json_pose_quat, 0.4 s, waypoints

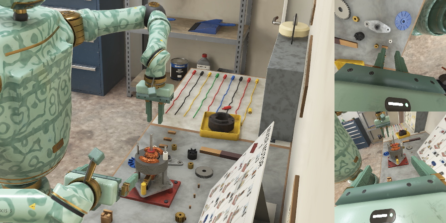R 432 -223 211, -4 95 -30, 100 4 0, 110. L 388 210 129, 1 0 -100, -100 -1 -1, 26. Base. Camera 818 -995 823, -27 84 -46, 95 32 2
{"right": {"position": [0.432, -0.223, 0.211], "rotation": [0.428, -0.557, -0.582, -0.409], "gripper": 0.110}, "left": {"position": [0.388, 0.210, 0.129], "rotation": [0.001, -0.712, 0.702, -0.003], "gripper": 0.026}, "base": [0.000, 0.000, 0.000]}

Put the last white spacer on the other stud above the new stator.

{"left": {"position": [0.387, 0.211, 0.024], "rotation": [0.002, -0.713, 0.701, -0.003]}}
